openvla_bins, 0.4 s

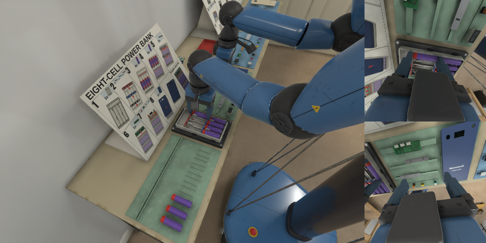R 166 -198 798, 7 61 79, 42 -74 53, 94. L 68 -36 759, 7 61 79, 90 30 -31, 64. Base. Camera 626, -7 -61 -79

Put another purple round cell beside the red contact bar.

128 128 128 128 128 128 255 128 128 128 128 128 128 214 128 128 128
